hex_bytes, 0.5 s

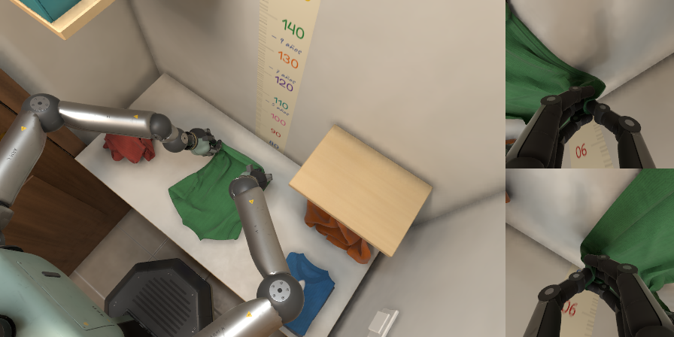R 36 1085 379, 26 85 46, -95 31 -3, 0, tips 0 -5 143, 23 1 144, 0 12 148, -23 1 144. L -136 1085 512, 40 84 36, -19 -31 93, 0, tips 0 4 142, 23 -2 144, 0 -13 148, -23 -1 144. Base. Camera 1176, 1 94 35, 100 -1 0

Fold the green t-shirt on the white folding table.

84E80669C86186A3B2FFF80080080080080080080080080080080080088082C6957B2876C5EFF0800800800800800800800800800800800800800800800
